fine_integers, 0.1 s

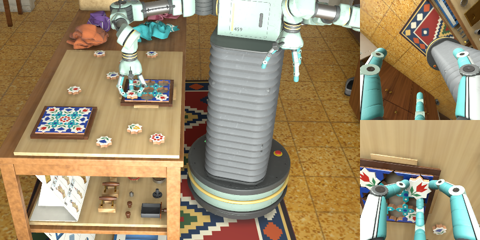R 474 -408 55, 0 0 -100, -14 -99 0, 44, tips 0 -33 147, 26 14 146, -25 14 146. L 425 190 224, 0 0 -100, 0 -100 0, 142, tips 0 82 147, 71 -41 147, -71 -41 147. Base. Camera 2071 231 1018, -81 -22 -54, -27 96 1
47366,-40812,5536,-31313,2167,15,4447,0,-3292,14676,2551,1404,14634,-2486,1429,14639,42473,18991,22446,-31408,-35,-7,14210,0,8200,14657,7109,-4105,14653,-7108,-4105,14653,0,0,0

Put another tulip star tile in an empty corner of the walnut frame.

47358,-40909,5109,-31292,2370,23,2967,0,-2455,14447,2163,872,14445,-2063,766,14440,42478,18979,22442,-31406,-33,-9,14210,0,8202,14656,7110,-4105,14652,-7110,-4105,14652,13,-4,1
